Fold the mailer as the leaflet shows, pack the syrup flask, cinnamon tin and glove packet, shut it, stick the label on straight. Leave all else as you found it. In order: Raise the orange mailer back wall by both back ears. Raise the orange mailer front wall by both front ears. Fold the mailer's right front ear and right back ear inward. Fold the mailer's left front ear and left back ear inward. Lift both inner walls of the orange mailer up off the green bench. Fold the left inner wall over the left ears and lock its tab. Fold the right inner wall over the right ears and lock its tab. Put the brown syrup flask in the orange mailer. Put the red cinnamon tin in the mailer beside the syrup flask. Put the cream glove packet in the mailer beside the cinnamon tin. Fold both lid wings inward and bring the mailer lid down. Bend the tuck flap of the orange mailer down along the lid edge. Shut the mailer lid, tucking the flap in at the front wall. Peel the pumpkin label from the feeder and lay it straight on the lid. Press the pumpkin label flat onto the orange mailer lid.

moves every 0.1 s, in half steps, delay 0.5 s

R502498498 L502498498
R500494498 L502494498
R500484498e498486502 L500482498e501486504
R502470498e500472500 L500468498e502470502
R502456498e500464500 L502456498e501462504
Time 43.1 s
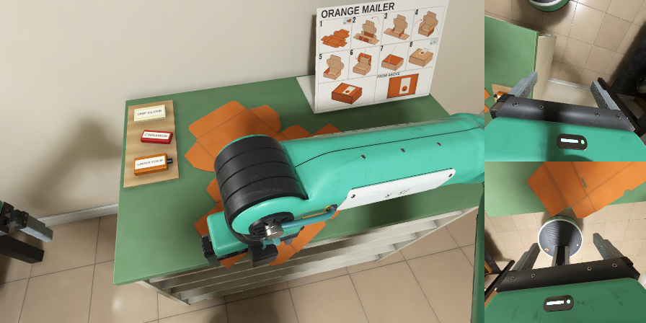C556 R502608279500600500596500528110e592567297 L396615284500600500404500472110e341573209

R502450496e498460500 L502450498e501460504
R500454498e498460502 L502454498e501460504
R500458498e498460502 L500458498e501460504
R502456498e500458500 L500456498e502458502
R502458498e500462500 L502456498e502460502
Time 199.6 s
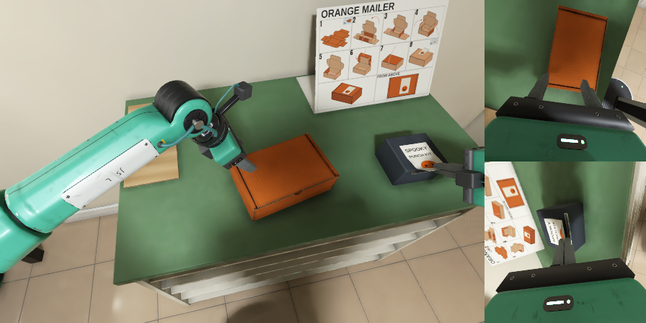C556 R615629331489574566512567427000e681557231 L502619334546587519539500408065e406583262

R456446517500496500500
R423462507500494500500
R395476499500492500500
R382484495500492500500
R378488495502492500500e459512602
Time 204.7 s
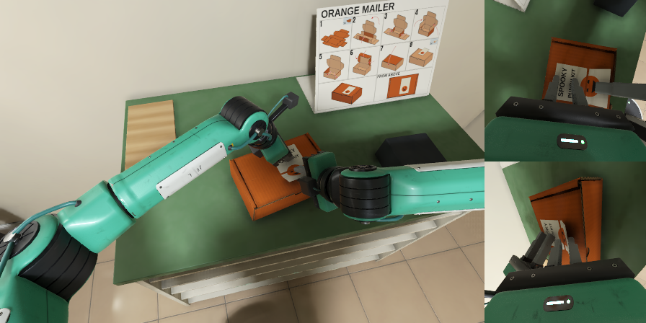C556 R533633330474574562528567431014e639580293 L529634347552582524538503407025e430592271

R579454500500500498516e573456445 L499506496
R599464514e584454424 L501494494
R608470523500500500516e588460406 L507486477
R612470526e581462399 L516482452
R614470526500500500517 L520492440502500500500
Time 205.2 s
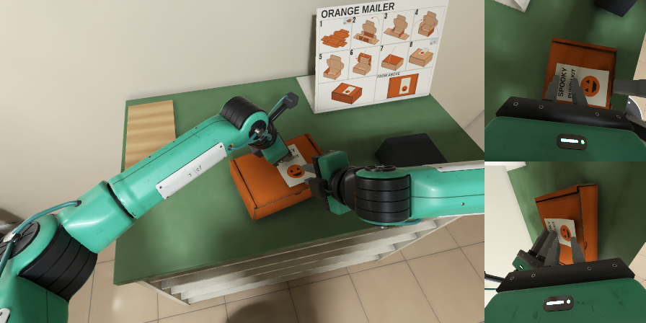C556 R537626326474574562528567431023e643577290 L529634347552582524538503407026e430592271

R614472526 L519504442
R600476524500502500508 L515514458
R576482519 L509518477
R547488514 L501516490
hold
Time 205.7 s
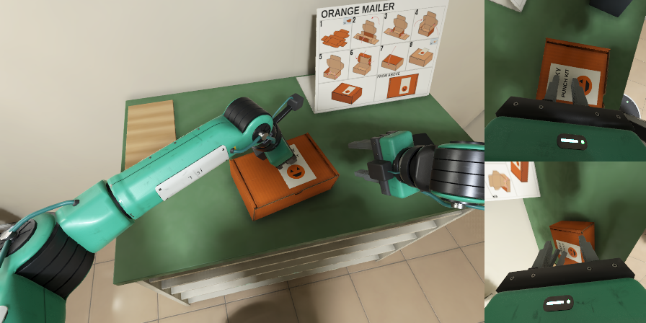C556 R564616330474574562528567431055e666565268 L531632342551583524538503407026e428591271

R502498498
hold
hold
hold
hold
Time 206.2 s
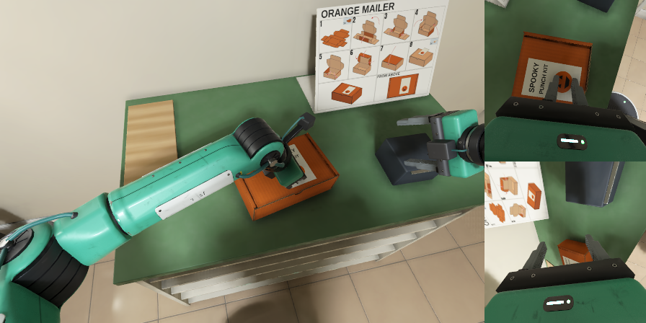C556 R588611336475574562528567431080e676560248 L534634333551582524538504408025e427593269

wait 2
L499498496
L493486493500500502507
L474470485500500502500
R497498496 L451456474498500502511
R497498496 L426456461
L411460453498500502511
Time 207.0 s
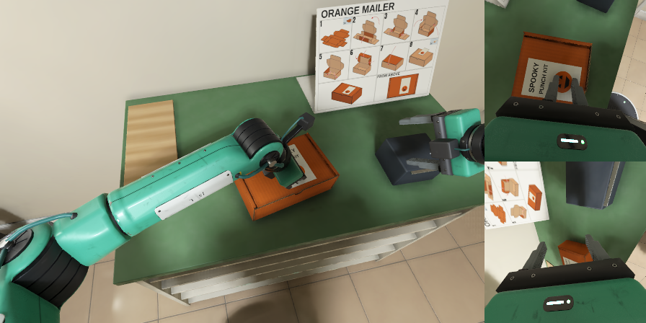C556 R588611336475574562528567431080e676560247 L534634333551582524538504408025e427594269

L404464448496500503500
L406464448496500503511e419472454
L406462448496502503500
L406462448496502501510
L405464450496500501500
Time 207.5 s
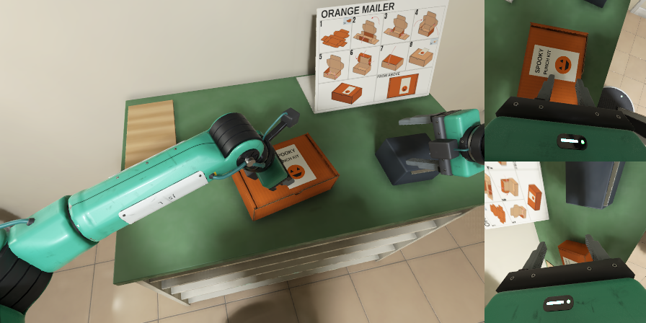C556 R588611336475574562528567431080e676560247 L522626326550583523538503408053e417590266

L409466453496500503505
L428474461
L453482474
L478490485
L493496495
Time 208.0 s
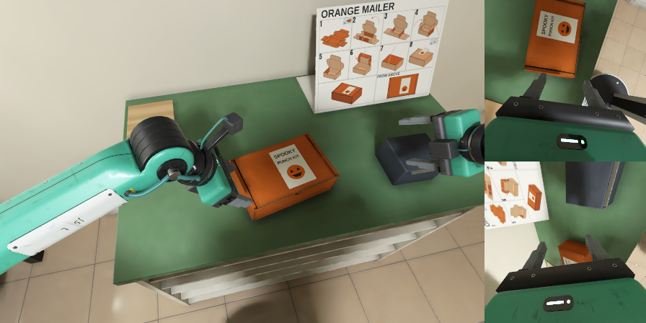C556 R588611336475574562528567431080e676560247 L496616313548585521538501407075e394583252

hold
hold
hold
hold
hold
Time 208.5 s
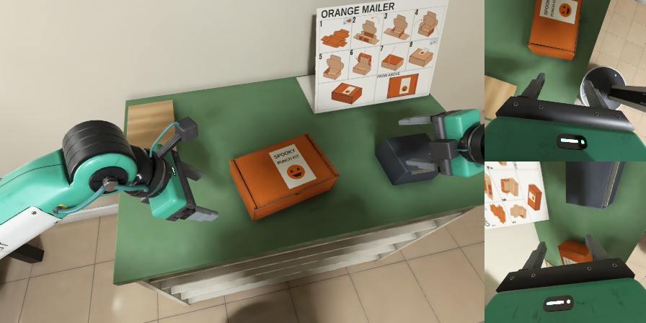C556 R588611336475574562528567431080e676560247 L482611305547586519538500407080e382579240

hold
hold
hold
hold
hold
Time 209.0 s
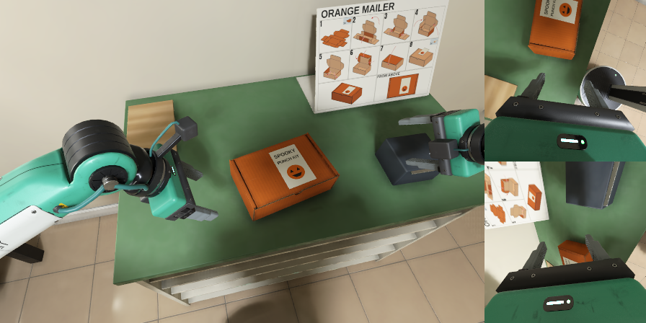C556 R588611336475574562528567431080e676560247 L482611306547586519538500407080e382579240

hold
hold
hold
hold
hold
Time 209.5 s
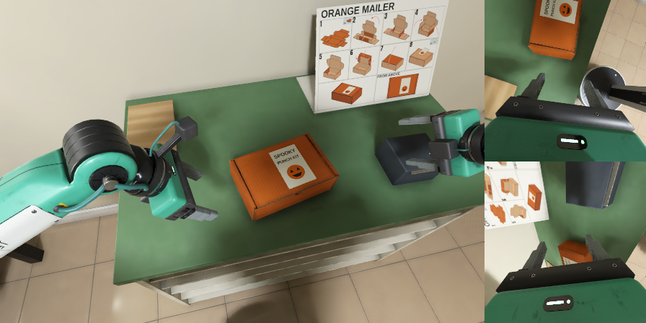C556 R588611336475574562528567431080e676560247 L482611306547586519538500407080e382579240

done
